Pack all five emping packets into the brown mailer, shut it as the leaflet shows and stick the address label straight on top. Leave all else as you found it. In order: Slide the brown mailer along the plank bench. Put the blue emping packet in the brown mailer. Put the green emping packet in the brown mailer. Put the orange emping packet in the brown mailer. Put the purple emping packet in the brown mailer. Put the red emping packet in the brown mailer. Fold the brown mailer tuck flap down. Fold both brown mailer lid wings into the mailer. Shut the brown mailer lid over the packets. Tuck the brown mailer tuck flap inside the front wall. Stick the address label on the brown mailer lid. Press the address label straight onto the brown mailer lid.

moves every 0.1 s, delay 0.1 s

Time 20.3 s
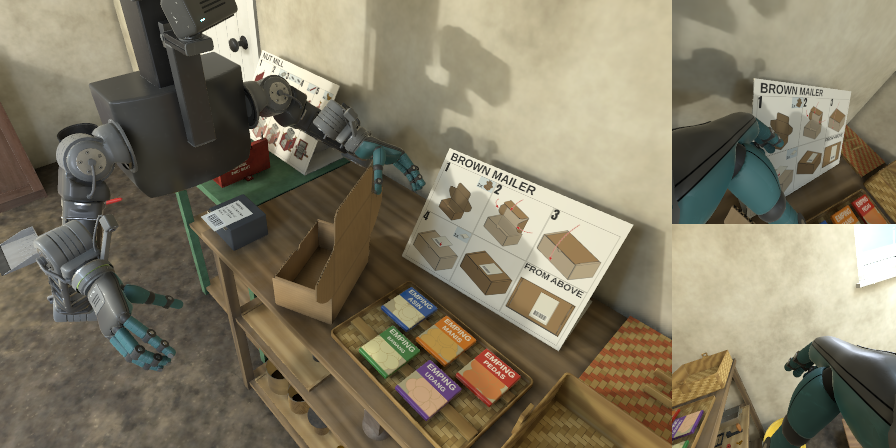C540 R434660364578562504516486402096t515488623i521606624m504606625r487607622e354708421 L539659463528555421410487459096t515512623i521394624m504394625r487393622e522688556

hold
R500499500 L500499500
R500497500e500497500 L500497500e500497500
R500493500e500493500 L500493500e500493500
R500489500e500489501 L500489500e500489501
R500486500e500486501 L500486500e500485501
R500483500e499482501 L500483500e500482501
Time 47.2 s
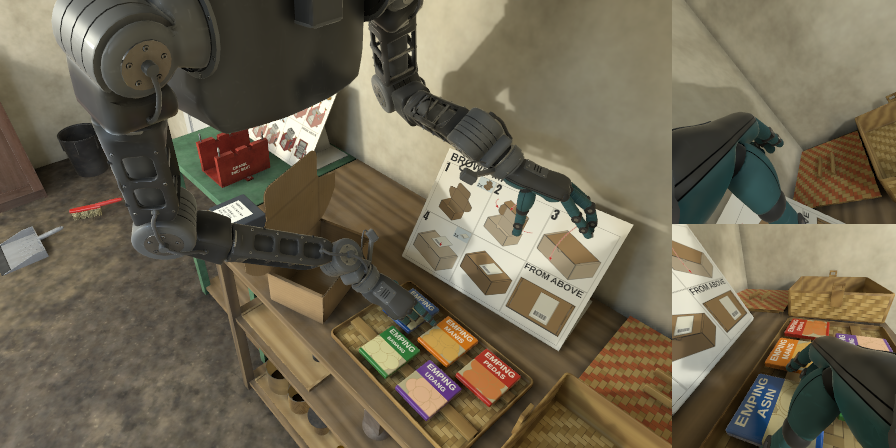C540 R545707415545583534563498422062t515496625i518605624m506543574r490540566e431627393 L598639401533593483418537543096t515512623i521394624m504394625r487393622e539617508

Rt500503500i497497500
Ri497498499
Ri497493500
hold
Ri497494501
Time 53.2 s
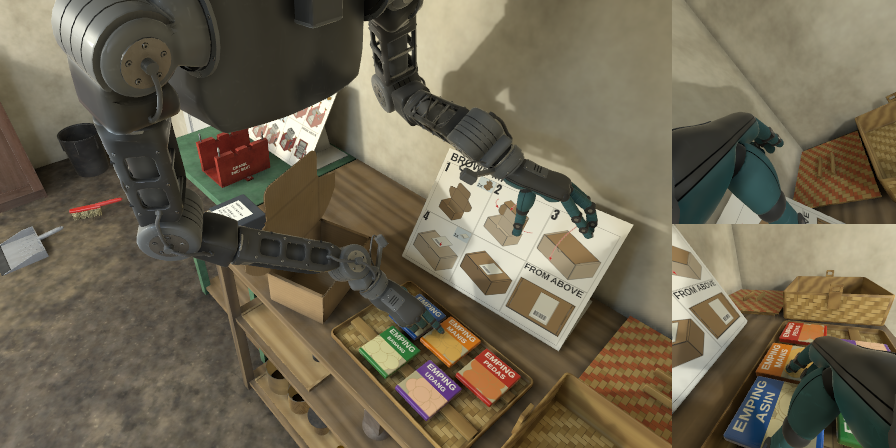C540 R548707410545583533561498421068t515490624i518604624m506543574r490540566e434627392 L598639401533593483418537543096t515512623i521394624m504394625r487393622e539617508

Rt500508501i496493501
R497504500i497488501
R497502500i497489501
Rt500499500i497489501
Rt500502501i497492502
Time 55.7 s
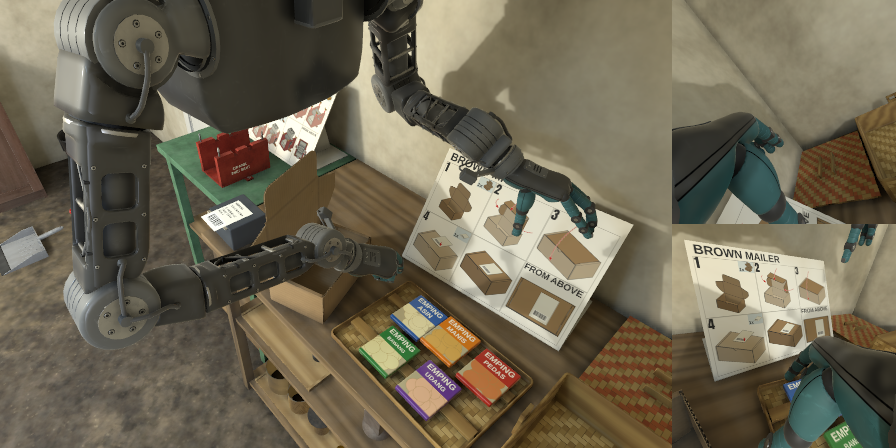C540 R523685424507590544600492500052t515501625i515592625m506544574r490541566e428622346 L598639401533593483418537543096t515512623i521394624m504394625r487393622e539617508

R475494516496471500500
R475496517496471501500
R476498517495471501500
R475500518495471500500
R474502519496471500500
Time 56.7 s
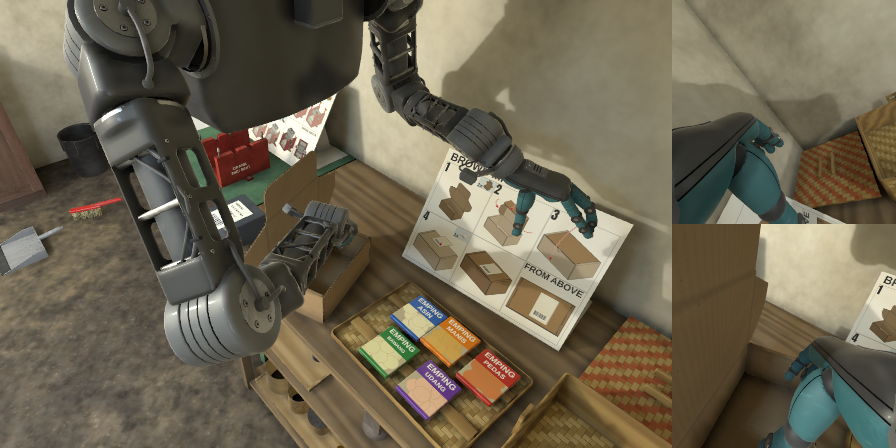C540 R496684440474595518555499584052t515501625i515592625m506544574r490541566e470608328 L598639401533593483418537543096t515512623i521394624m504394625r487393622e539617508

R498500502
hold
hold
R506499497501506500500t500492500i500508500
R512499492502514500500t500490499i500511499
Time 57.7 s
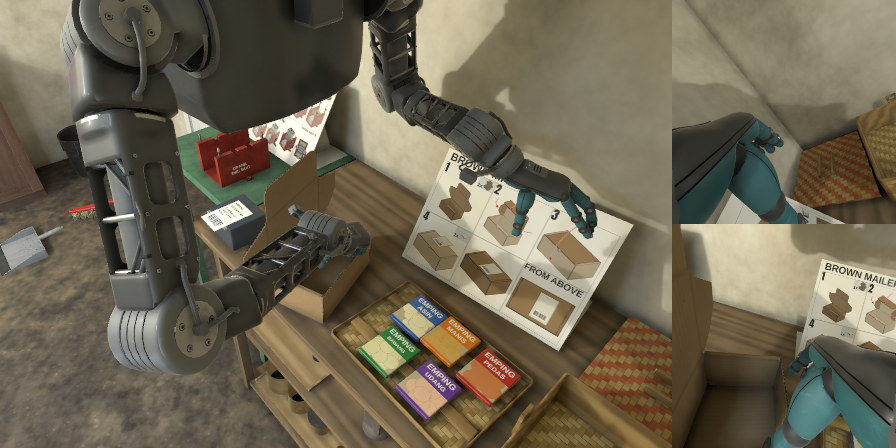C540 R506683434483593533583495556068t515490624i515603625m506544574r490541566e454613328 L598639401533593483418537543096t515512623i521394624m504394625r487393622e539617508

R524503484504530500500e453515523
R523505485504529499500e458514529
R523506486505529499500e461514536
R522509487505530500500e464514543
R523511488505530500500
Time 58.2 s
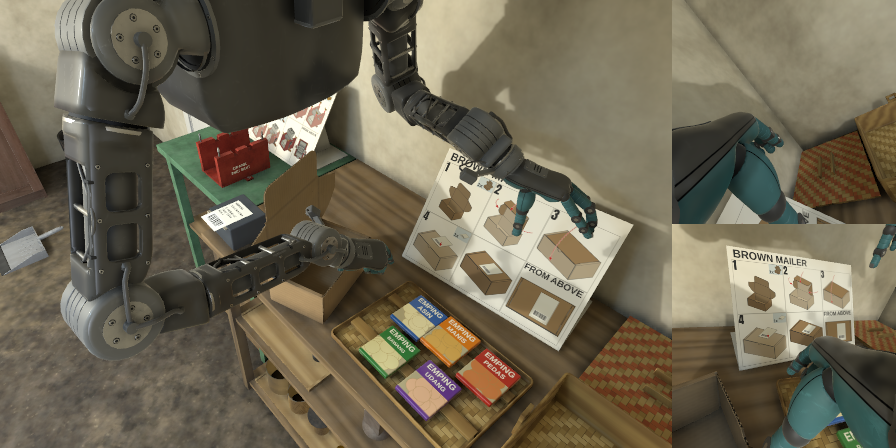C540 R519685427504589545600493505068t515490624i515603625m506544574r490541566e431620341 L598639401533593483418537543096t515512623i521394624m504394625r487393622e539617508

R523512489504530499500
R523512489504529499500
R522512489505529500500
R523512489505530500500e495503563
R523513490504530500500e502500564
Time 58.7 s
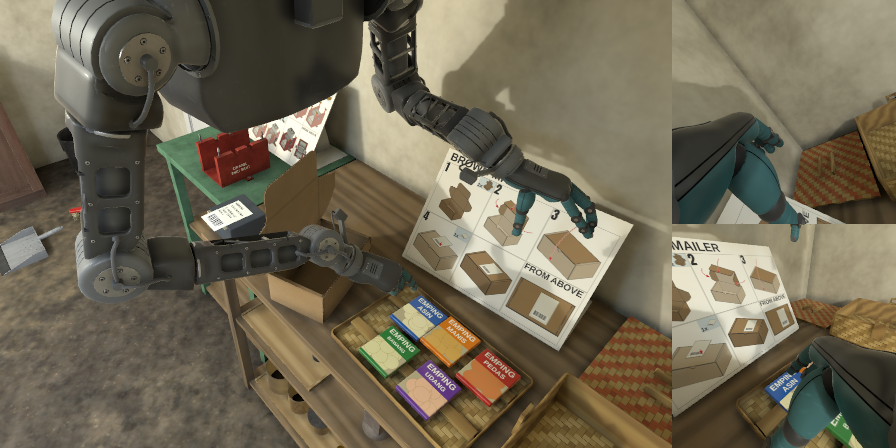C540 R532691420528585544588496453068t515490624i515603624m506544574r490541566e419625369 L598639401533593483418537543096t515512623i521394624m504394625r487393622e539617508

R522512491504529500500e509498561
R518509493503524500500
R513506495502517500500
R508503497501509500500
hold
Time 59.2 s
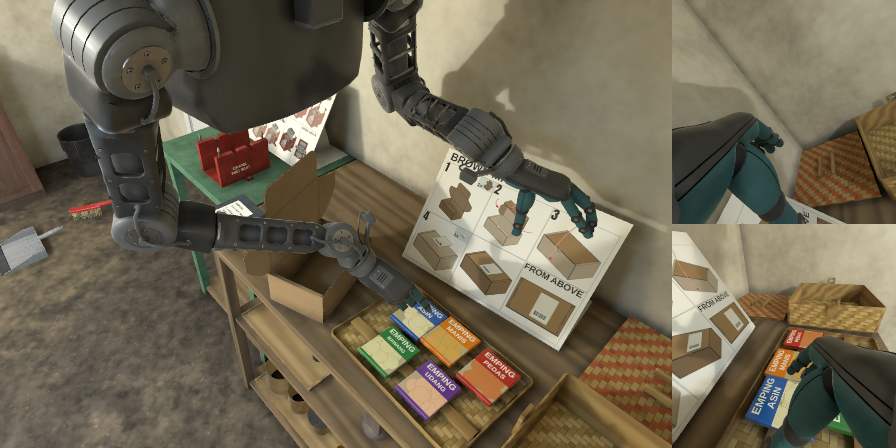C540 R542696416544583535562500422068t515490624i515603625m506544574r490541566e423625395 L598639401533593483418537543096t515512623i521394624m504394625r487393622e539617508

R500500500500501500500
hold
hold
R503511499
R505522499
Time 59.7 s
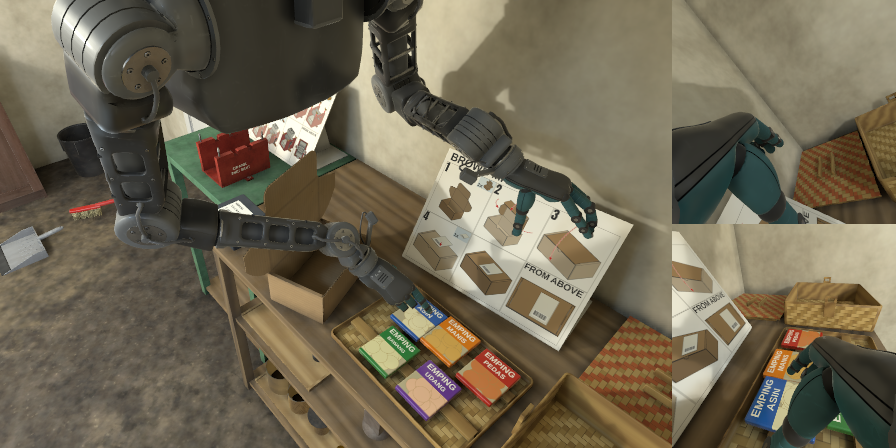C540 R542697415544583534561500421068t515490624i515603625m506544574r490541566e424624396 L598639401533593483418537543096t515512623i521394624m504394625r487393622e539617508

R505524498
R502521500
R497513504
R494506509
R490504512
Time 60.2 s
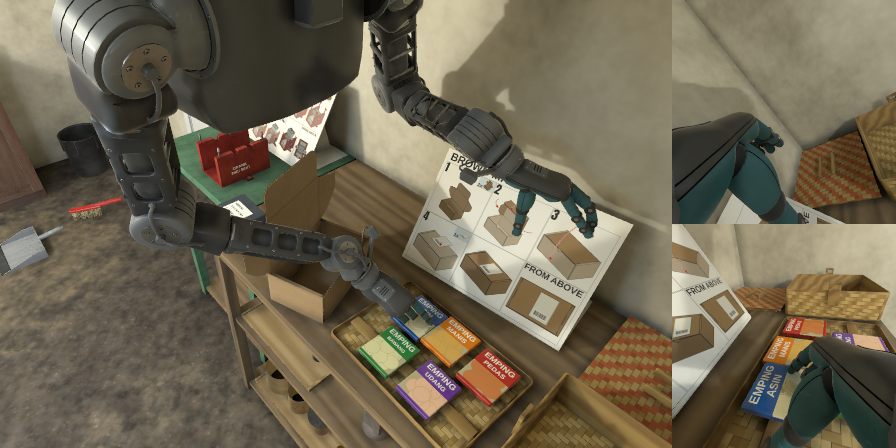C540 R543706416545583534561500421069t515490624i516605624m506544574r490541566e430625397 L598639401533593483418537543096t515512623i521394624m504394625r487393622e539617508

R489501512
R494495506i498495501
R501488498i498495502
R509486489
R511489486i501500500
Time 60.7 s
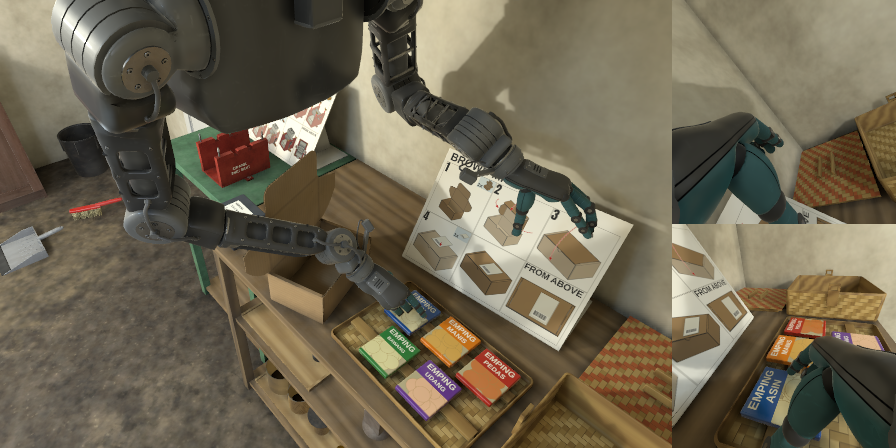C540 R542703418544583534561500421068t515490624i514602625m506544574r490541566e427624399 L598639401533593483418537543096t515512623i521394624m504394625r487393622e539617508

R508494489i501501500
hold
R500500500i500501500
hold
R501501500
R501508498500501500500
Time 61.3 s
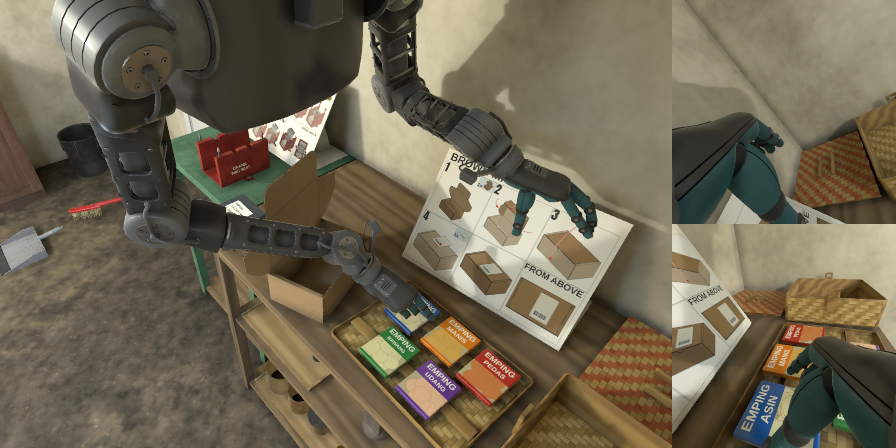C540 R544701415544583534561500421068t515490624i515603625m506544574r490541566e427625398 L598639401533593483418537543096t515512623i521394624m504394625r487393622e539617508

R502515496
R501517497e510502495
R500515498e510503490
R500509499e506503492
hold
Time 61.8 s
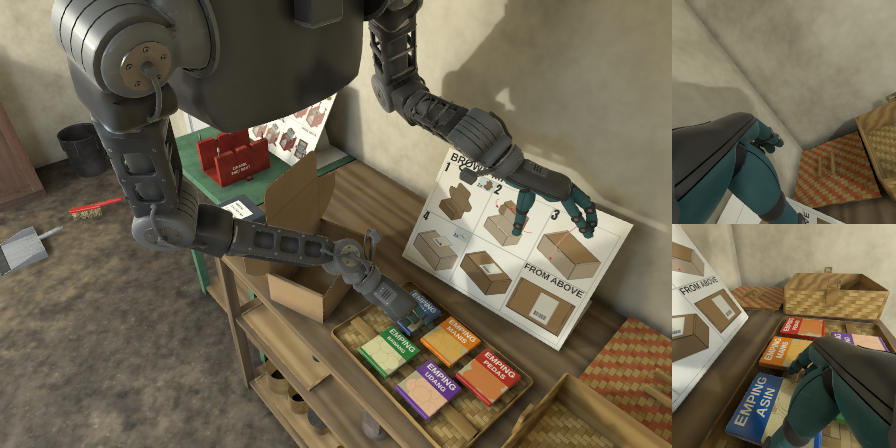C540 R545708414545583534560500420068t515490624i515603625m506544574r490541566e431626396 L598639401533593483418537543096t515512623i521394624m504394625r487393622e539617508

hold
Rt499502501
Rt500508501i500494501
Ri500489501
R500499500t500505501i500496501
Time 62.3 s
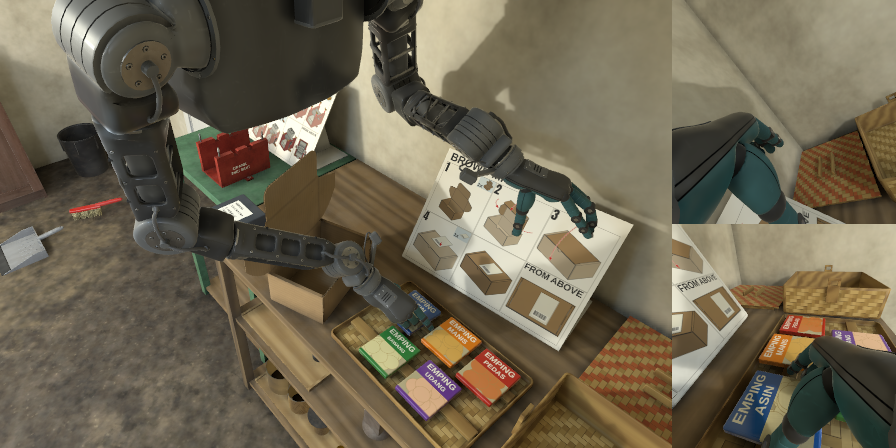C540 R545709414544583534560500420067t516491624i515602625m506544574r490541566e432626395 L598639401533593483418537543096t515512623i521394624m504394625r487393622e539617508

Rt499507502i499493502m500500499r500500499
Rt499513502i500488502m500500497r500500497
Rt499517502i500482502
Rm500500497r500500497
R500500500t499518501i500488501m500500497r500500497
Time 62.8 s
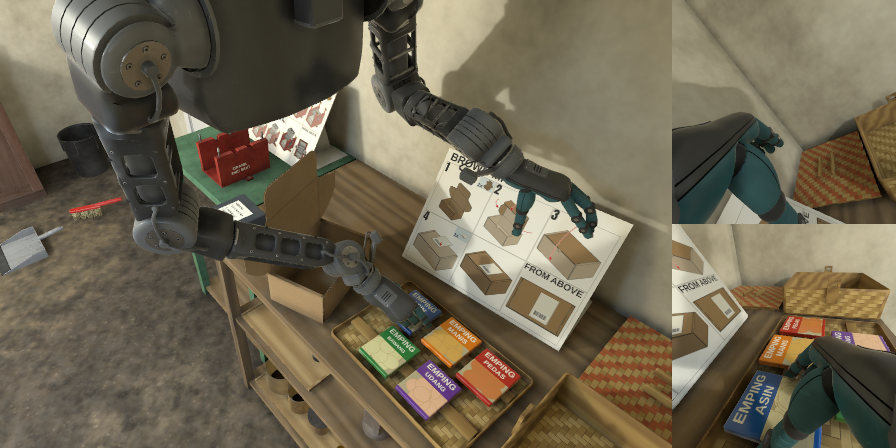C540 R545708414544583534560500420057t516497625i515593627m506544572r490541563e431626395 L598639401533593483418537543096t515512623i521394624m504394625r487393622e539617508

R500490500m500500497
R499478501499498500500i501487501m500500497r500500497
R493468504498491499500t501514501i501485501m500500497r500501497
R485466507497482499500e473500469
R478472510496475500500m500500497r500501497e477502451
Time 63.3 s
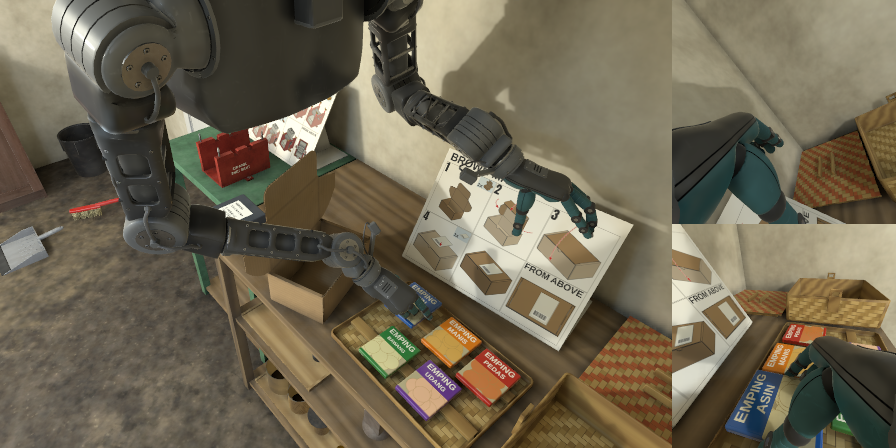C540 R543700414543583535565499424055t515499625i515595626m506544567r490541559e426626393 L598639401533593483418537543096t515512623i521394624m504394625r487393622e539617508

R477479512495471500500e486501441
R476483513495470500500i500486502m500500497r500501498e495499438
R475485513495470500500e503496437
R475485513496470500500e511493439
R476485513496470500500e518490442
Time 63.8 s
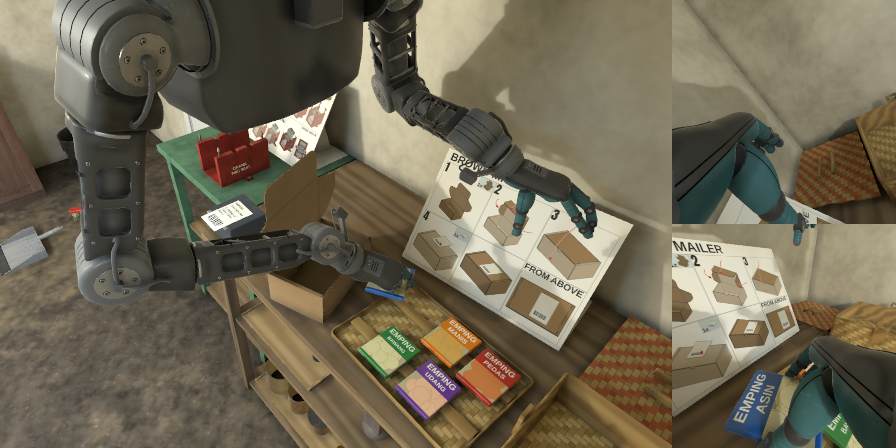C540 R530689421522587544593494465055t515499625i515594627m507544563r490543556e420625365 L598639401533593483418537543096t515512623i521394624m504394625r487393622e539617508

R476487514496470500500e525489446
R475489515495470500500e530488452
R475492515495470500500e535486458
R475495516496470500500
R475499516496470500500
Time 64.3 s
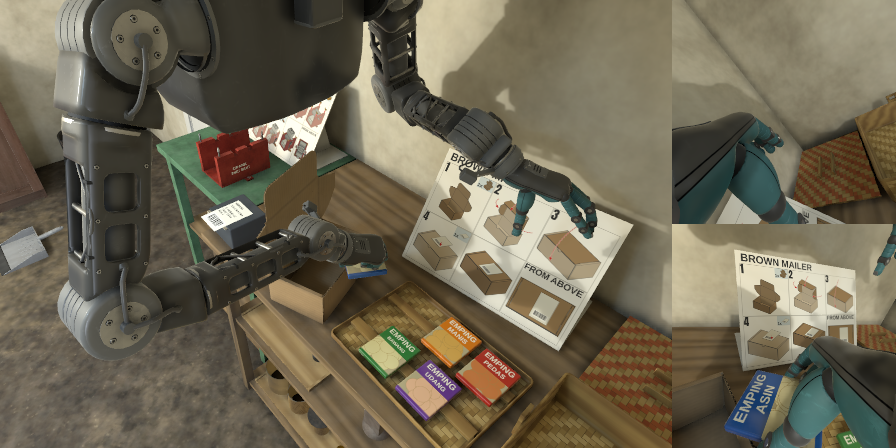C540 R515682429499591542598492519055t515499625i515594627m507544563r490543556e432620339 L598639401533593483418537543096t515512623i521394624m504394625r487393622e539617508

R474502517495470500500
R474504518495470501500
R474506519495470501500
R475512519495470500500
R475520518495473500500
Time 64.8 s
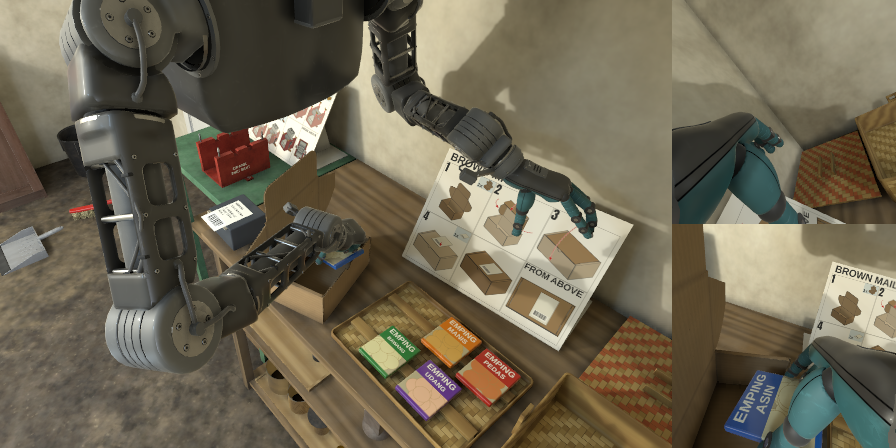C540 R500683438480594527574496568055t515499625i515594627m507544563r490543556e455613329 L598639401533593483418537543096t515512623i521394624m504394625r487393622e539617508

R482531513497481500500
R490540508498490500500e512509520
R495543504e492516521
R496540504e484518521
R498531502e485514517
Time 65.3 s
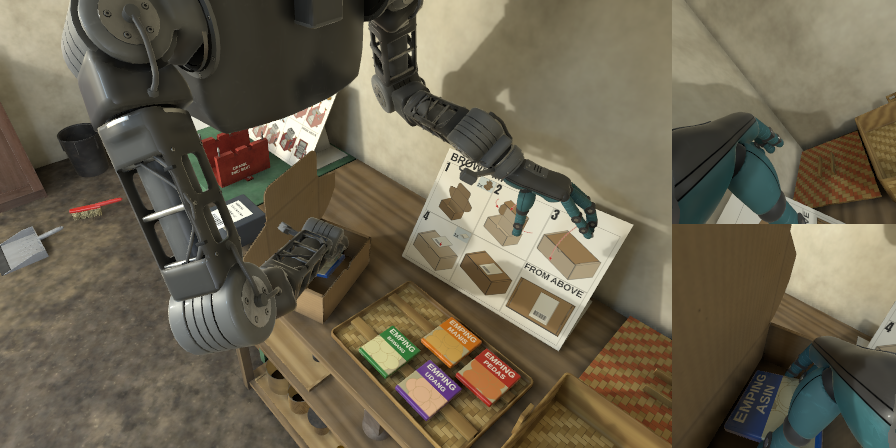C540 R491700444474595515551500586055t515499625i515594627m507544563r490543556e467615337 L598639401533593483418537543096t515512623i521394624m504394625r487393622e539617508

R500521501e488510513
R500511499500500500500e493505507
hold
hold
hold
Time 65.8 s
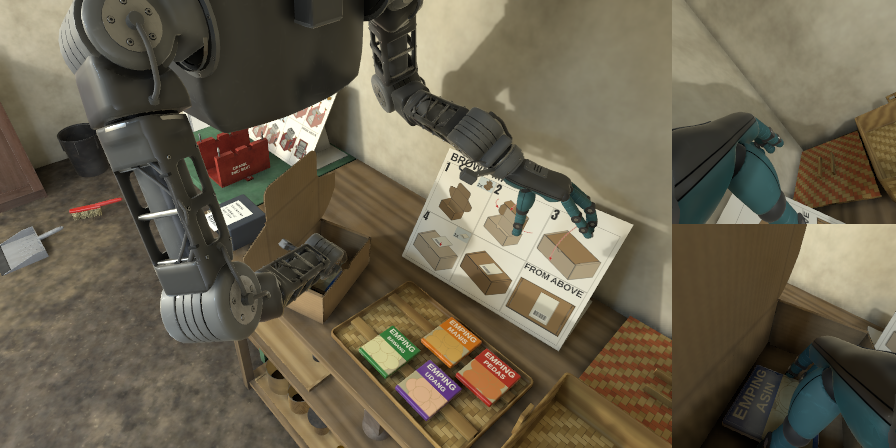C540 R491710444473595516551500586055t516499625i515594627m507544563r490543556e462619343 L598639401533593483418537543096t515512623i521394624m504394625r487393622e539617508

R500500500t500508501i500493501m500501500
R500499500t500501500i500499500m500500499
R500498500t500498500i500502500m500499500
R500495499t500497500i500503500m500499500
R501485499
R502473498t500497500i500502500m500500502r500499502
R505460497500501500500t500497499i500504499m500500506r500499505
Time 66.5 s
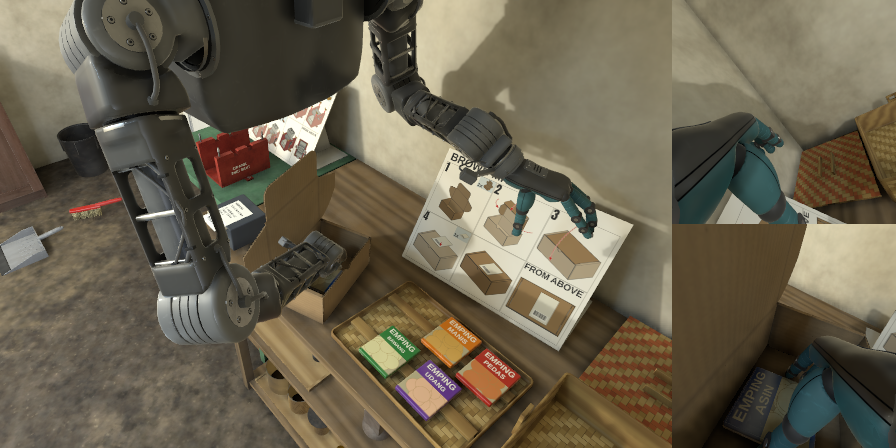C540 R491707444474595516551500586060t516495625i515597626m507543563r490543556e461619341 L598639401533593483418537543096t515512623i521394624m504394625r487393622e539617508

R508453494501504500500t499496499i500505499m500499507r500498507
R517458487503514500500i500504499m500500506r500498506
R527470481504523501500m500500505r500499505
R531483478505529501500m500501504
R532491478505530500500r500500502
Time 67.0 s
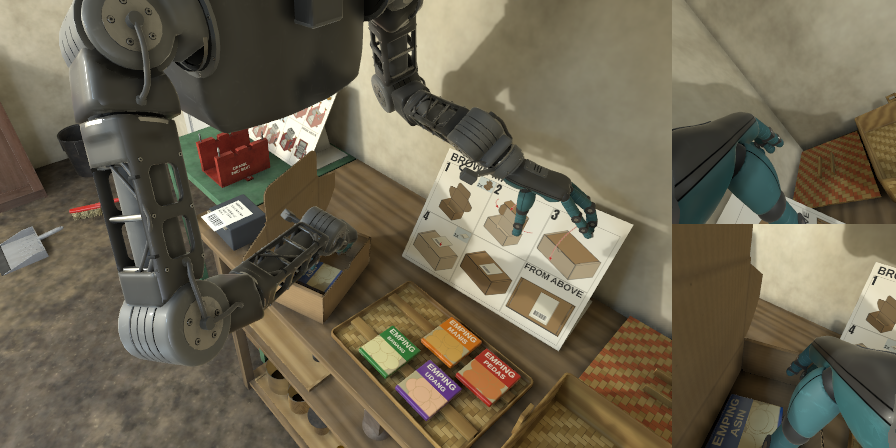C540 R498687439477594523566498575066t515491624i515602625m507543571r490540564e452616333 L598639401533593483418537543096t515512623i521394624m504394625r487393622e539617508

R528496476505531500500i500501500
R527499474505531500500
R523503471505531500500
R520505469504531500500
R515508467504531500500
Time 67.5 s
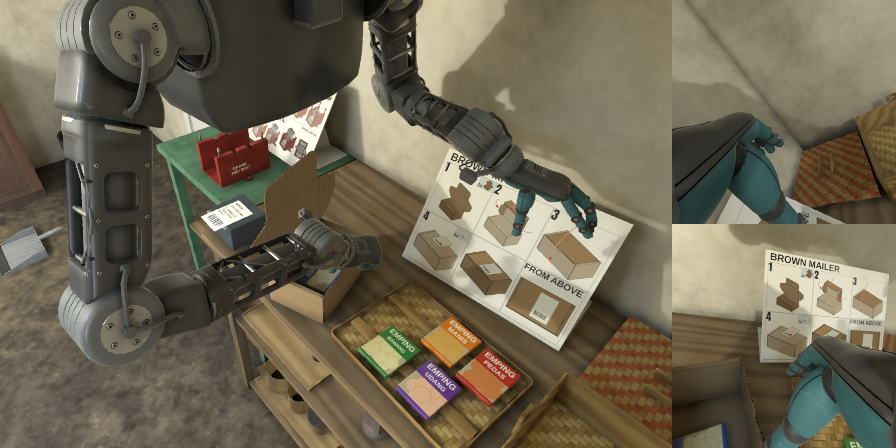C540 R513684428492591540594494533067t515491624i515602625m507544574r490540566e430619339 L598639401533593483418537543096t515512623i521394624m504394625r487393622e539617508

R513511465505531499500e461503533
R512513464505531499500
R512512464504531500500
R511512465504531500500
R511512465505531500500
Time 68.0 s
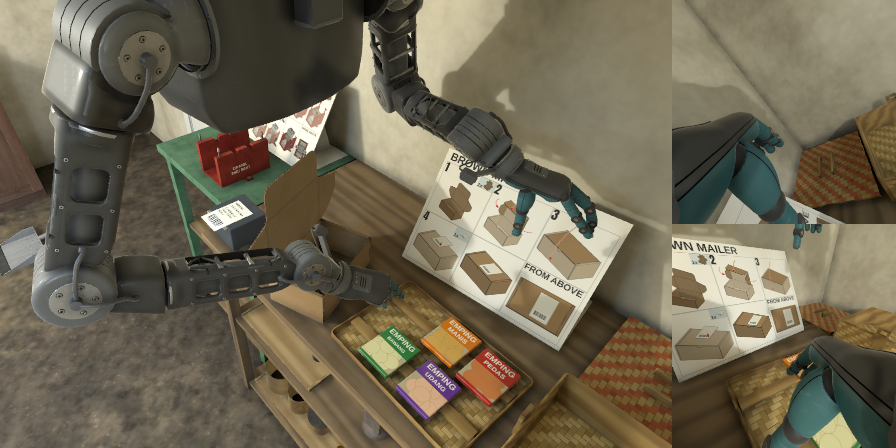C540 R523688408519587545596494472067t515491624i515602625m507544574r490540566e411621357 L598639401533593483418537543096t515512623i521394624m504394625r487393622e539617508

R511512465505531500500
R511512467504530500500
R508511473503526500500e507499554
R506509481503519501500e510498540
R503505490501510501500e507499524
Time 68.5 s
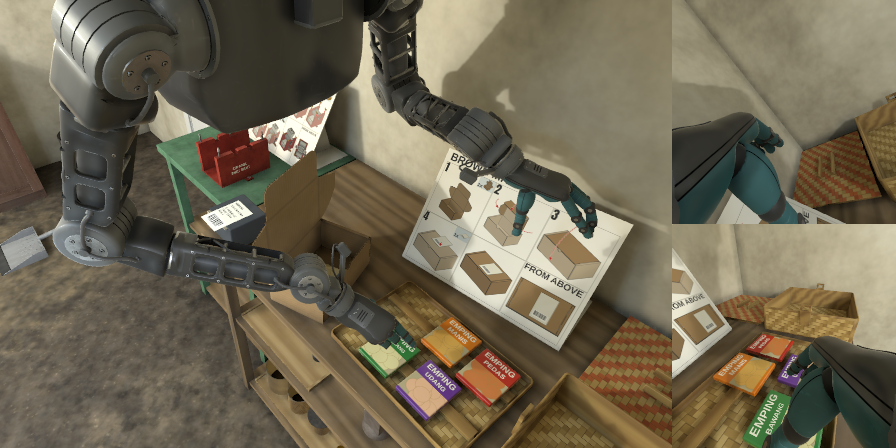C540 R529694389541584536568499427067t515491624i515602625m507544574r490540566e409621386 L598639401533593483418537543096t515512623i521394624m504394625r487393622e539617508

R502501498500504500500e503499511
Re501500504
hold
R500502501
R498508501500499500500
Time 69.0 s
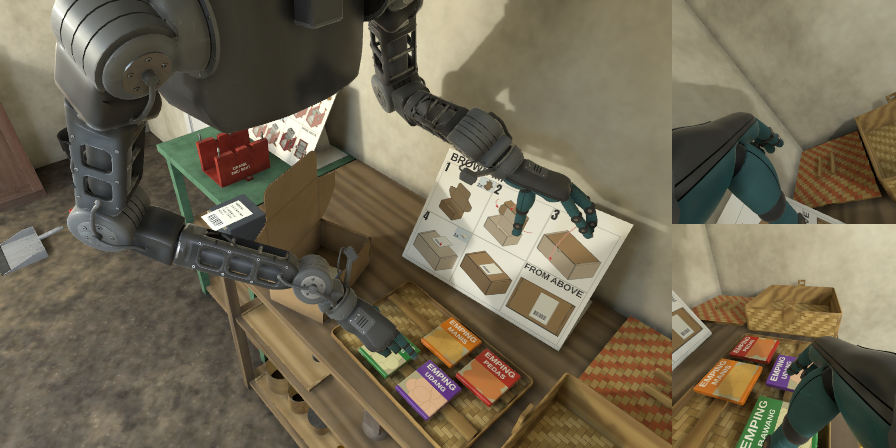C540 R530695387543584533561500421067t515491624i515602625m507544574r490540566e410621392 L598639401533593483418537543096t515512623i521394624m504394625r487393622e539617508

R497516502
R497523503500499500500
R498526504500498500500
R499522502
R499517500
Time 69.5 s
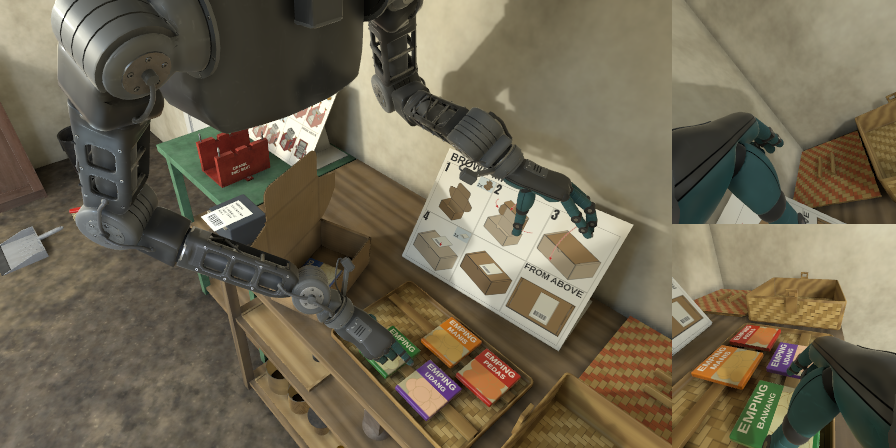C540 R529704388543584534563500422067t515491624i515602625m507544574r490540566e413622393 L598639401533593483418537543096t515512623i521394624m504394625r487393622e539617508

R500510500
hold
hold
hold
R500499500t499507501i500496501
hold
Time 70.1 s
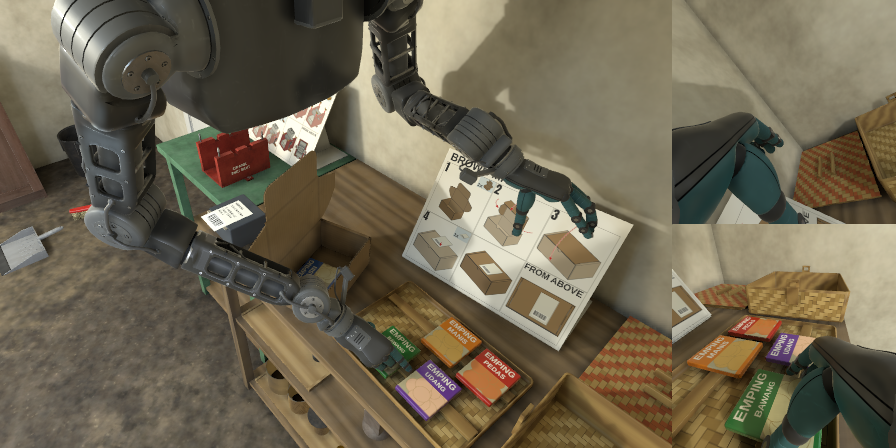C540 R529709388542584535563500422068t516490624i515602625m507544574r490540566e416623394 L598639401533593483418537543096t515512623i521394624m504394625r487393622e539617508

R500499500i500497500
Rt499505500
Rt499505500i500503499
Rt499506501i500501500
R500498500t499513502i500494501m500500497r500500497
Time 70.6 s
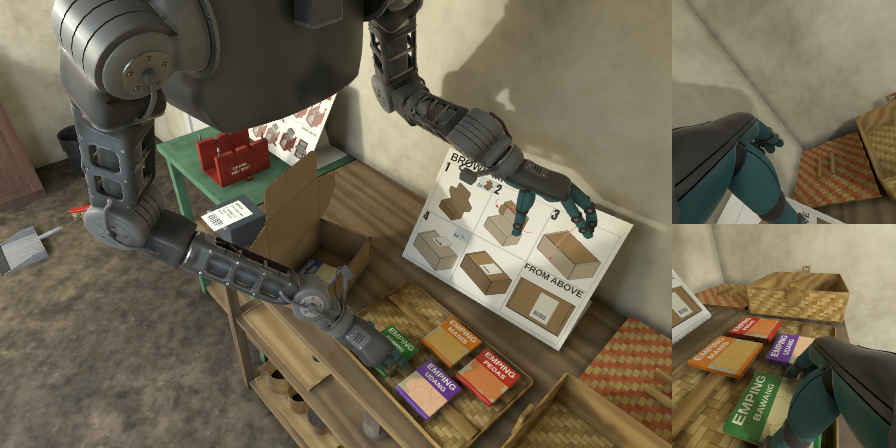C540 R529708388542584535563500422059t516495624i515595627m507544574r490540566e416622394 L598639401533593483418537543096t515512623i521394624m504394625r487393622e539617508

R500489500t499519502i500487502
R500478502500499499500t500515502i500485502m500500497r500500497
R498470510499491499500t501514501i500484502m500500497r500500497
R495467519498483500500m500500497
R492473526497476500500t501515501m500500497r500500497
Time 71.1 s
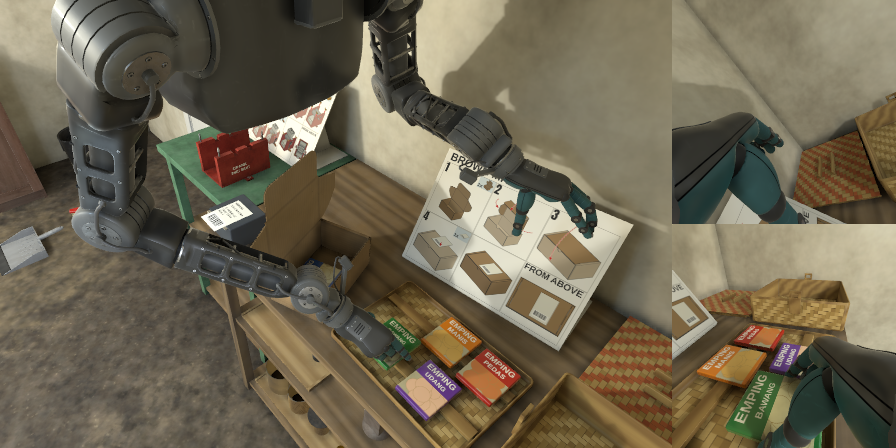C540 R529700390541584536567499425055t515499625i515595627m507544570r490540562e411622390 L598639401533593483418537543096t515512623i521394624m504394625r487393622e539617508

R491481532497472500500m500500497r500501497e498499437
R490486533496471500500e508499437
R490487533496471500500m500500497r500501498
R490487533497471500500
R491486533497471500500m500501497r500501498
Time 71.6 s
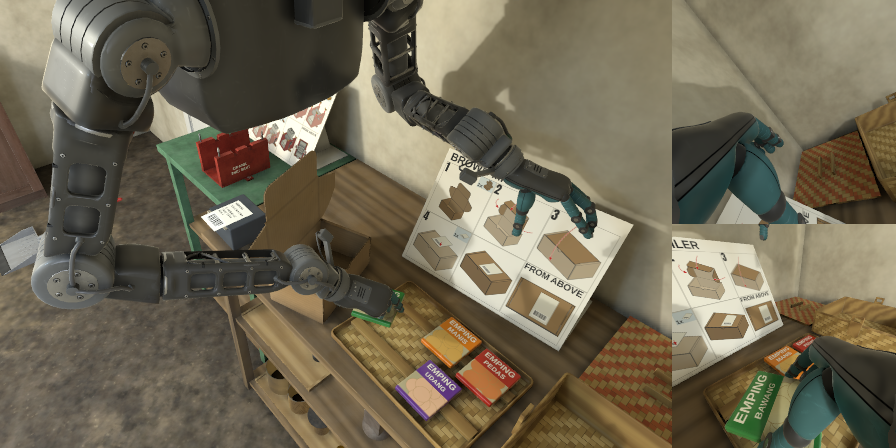C540 R523690406521587545594495465055t515499625i515594627m507544566r490541558e410621360 L598639401533593483418537543096t515512623i521394624m504394625r487393622e539617508

R490487533497471500500
R489487533497470500500
R487490531497470500500
R485492529497470500500
R481495528497471500500
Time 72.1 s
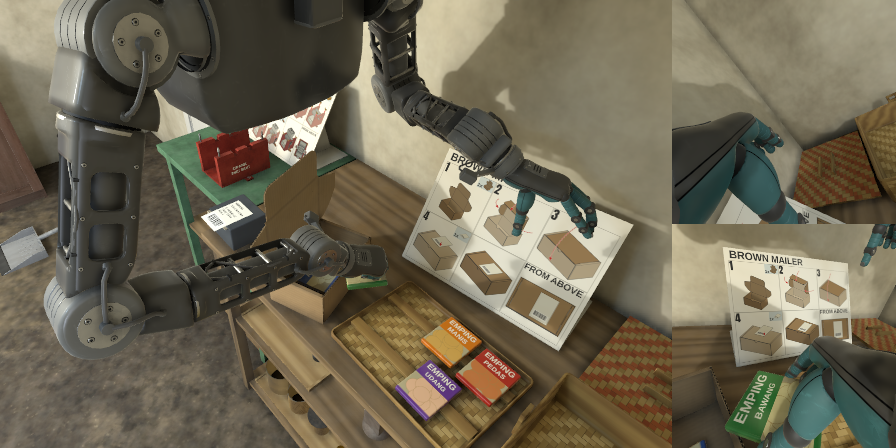C540 R516683424497590544598494518056t515499625i515594627m507545563r490542556e427619339 L598639401533593483418537543096t515512623i521394624m504394625r487393622e539617508

R478499526497471500500e548491480
R475502524497471501500
R473505522496471500500
R470509522496471500500
R471515521497472500500
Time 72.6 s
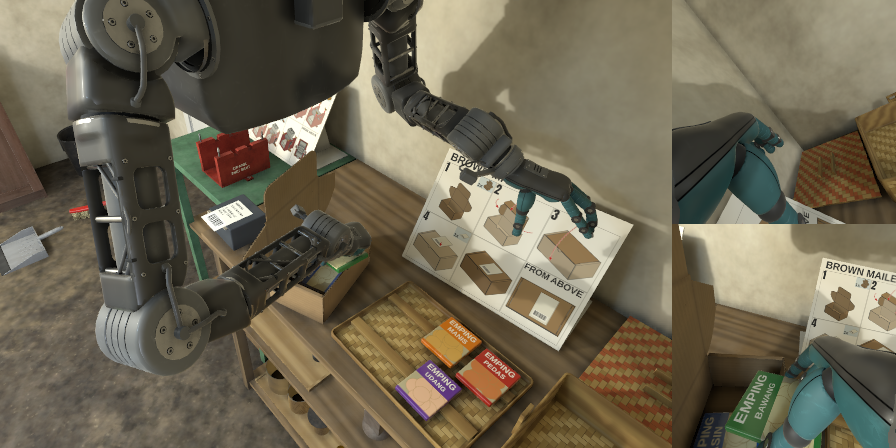C540 R502683436477592531576497565056t515499625i515594627m507545563r490542556e450615330 L598639401533593483418537543096t515512623i521394624m504394625r487393622e539617508

R478526516498479500500
R486536511499488500500
R491540507499495501500
R496538505
R499530502e496509516
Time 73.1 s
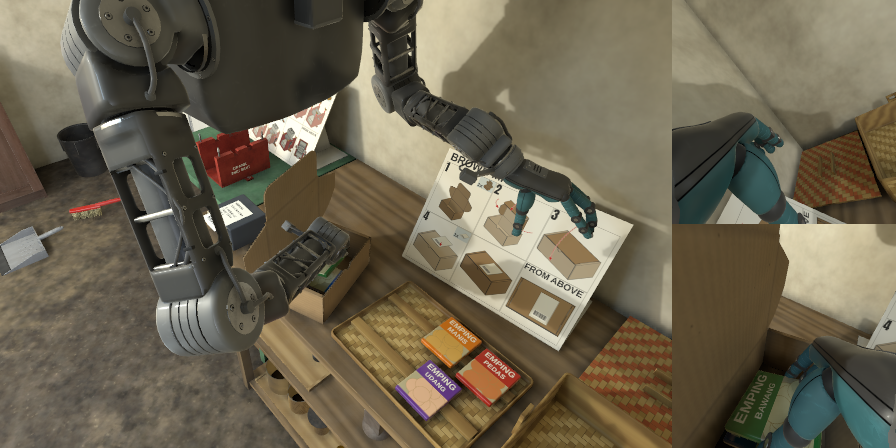C540 R491698444468593519552500586056t515499625i515594627m507545563r490542556e464616337 L598639401533593483418537543096t515512623i521394624m504394625r487393622e539617508

R500520501e494507511
R500510500e497503505
Re499501501
hold
hold
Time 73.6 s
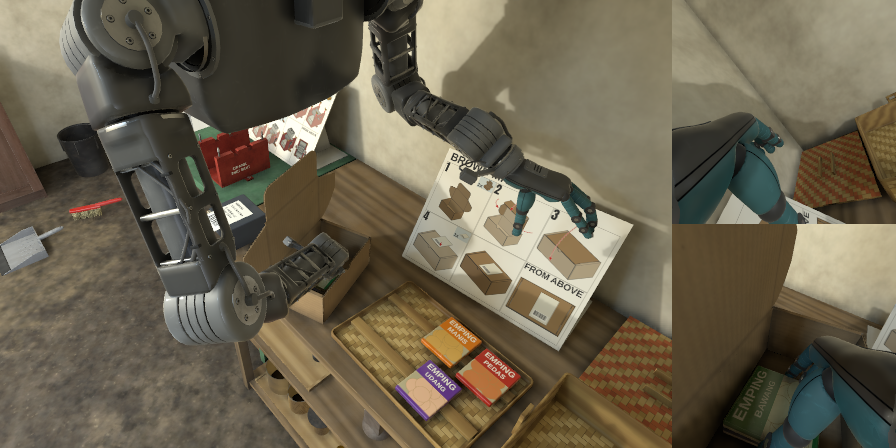C540 R491707444468593519552500586056t516499625i515594627m507545563r490542556e464618342 L598639401533593483418537543096t515512623i521394624m504394625r487393622e539617508

R500500499t500508501i500493501
R499499499t499500500i500499500
R500497499t500498500i500502500
R500495500t500497500i500502499
R501486500
R502474498
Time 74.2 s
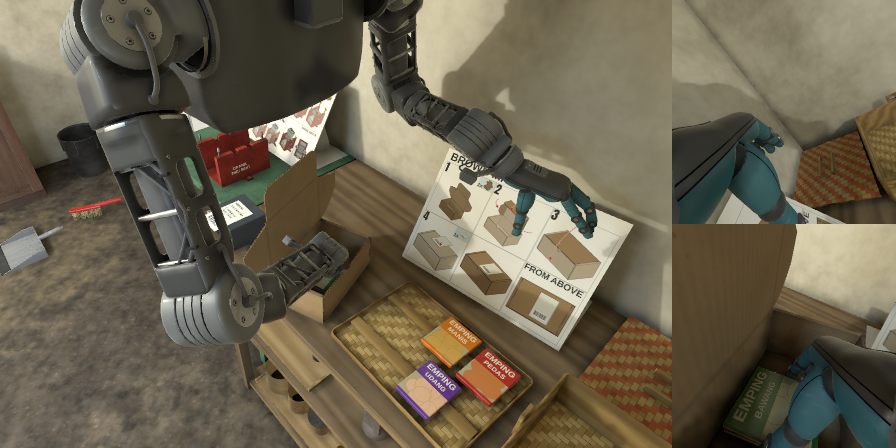C540 R491706444468593519552500586059t515496625i515596627m507545563r490542556e463618341 L598639401533593483418537543096t515512623i521394624m504394625r487393622e539617508

R507461495500502500500t500497499i500504499m500499503r500499503
R512455491501506500500t500496499i500507498m500499506r500499505
R523463484502515500500i500508498m500500507r500499505
R533476478503524500500i500508498m500500506r500499506
R537486475503529500500t500499500m500500505r500499505
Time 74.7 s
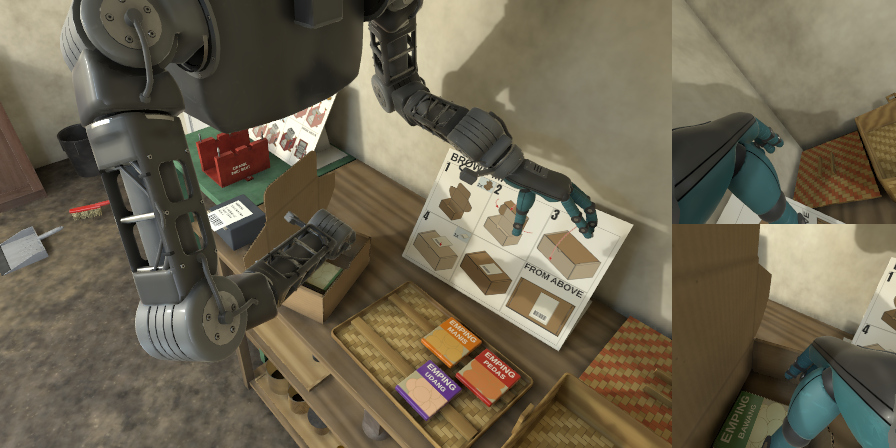C540 R496688440471593523561499580063t515492624i515596626m507544568r490541560e457615333 L598639401533593483418537543096t515512623i521394624m504394625r487393622e539617508

R538492474503530500500m500499504
R538498473504530500500r500500502
R538502473504531500500
R537505472503531500500
R536508472503531499500
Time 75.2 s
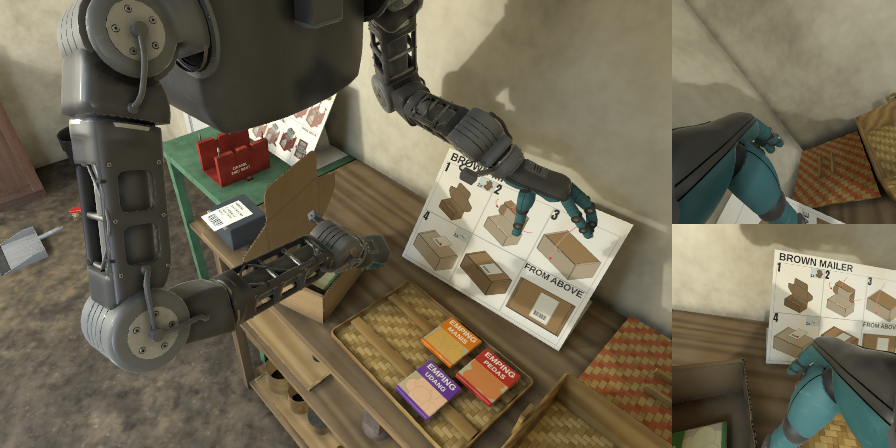C540 R517684427488590541593496537067t515491624i515603625m507543574r490540566e439618335 L598639401533593483418537543096t515512623i521394624m504394625r487393622e539617508

R536510472503531499500
R535511472503531500500
R536511473503531500500e489513546
R536511473503531499500
R536511473503531499500
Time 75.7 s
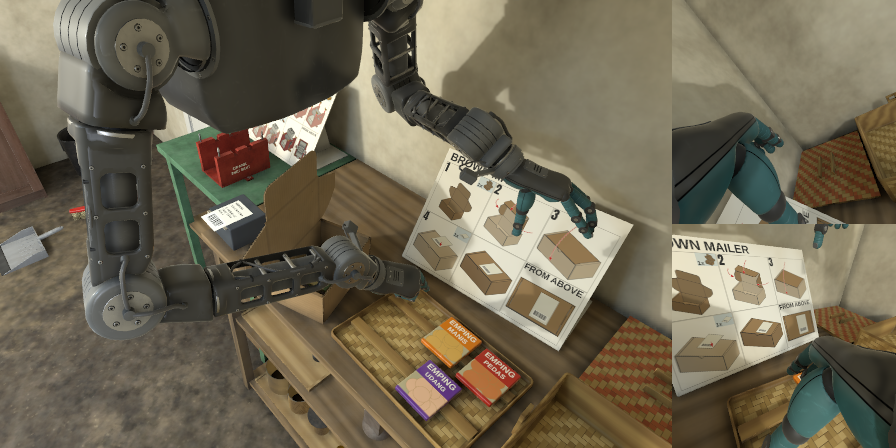C540 R538688412512588546598496481067t515491624i515603625m507543574r490540566e429625354 L598639401533593483418537543096t515512623i521394624m504394625r487393622e539617508

R536511474503531500500
R536511475503531500500
R534510476503530500500e525500560
R527509481502525500500e526498542
R521506486501518500500e523498525
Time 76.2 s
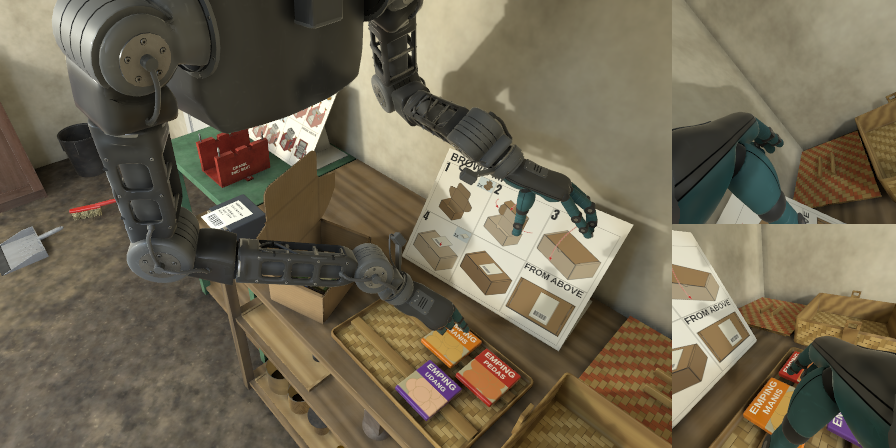C540 R557693397536585538573499432067t515491624i515603625m507543574r490540566e435628384 L598639401533593483418537543096t515512623i521394624m504394625r487393622e539617508

R512504494501510500500e515498512
R505501499
hold
hold
R498508503e501501496
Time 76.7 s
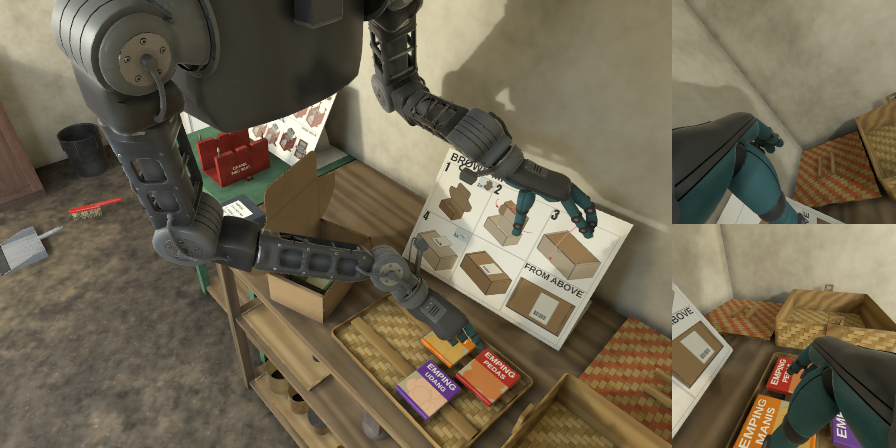C540 R563695392542585532561500421067t515491624i515603625m507543574r490540566e441628390 L598639401533593483418537543096t515512623i521394624m504394625r487393622e539617508

R497517504e503502490
R496523504500499500500e506502488
R497525504e508501489
R498523503e509501489
R499518501e509501489
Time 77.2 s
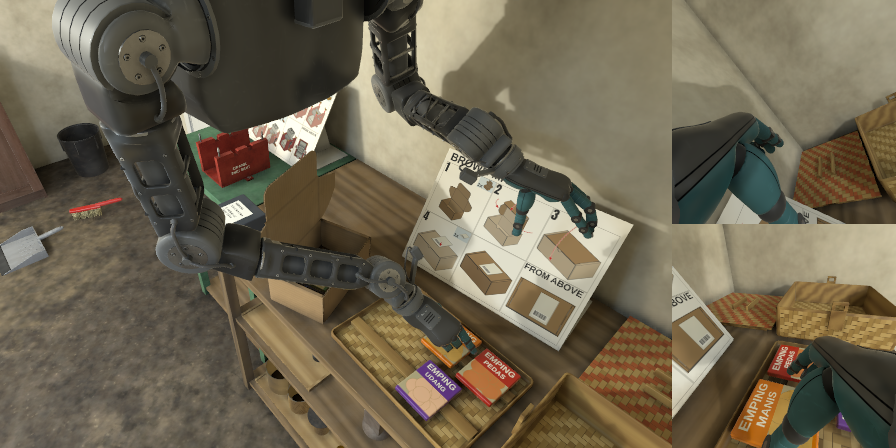C540 R562704394542585533561500421067t515491624i515603625m507543574r490540566e444628386 L598639401533593483418537543096t515512623i521394624m504394625r487393622e539617508

R500510500e505501493
R500503500e502500497
hold
Rt499500500
Rt499506501i500494501
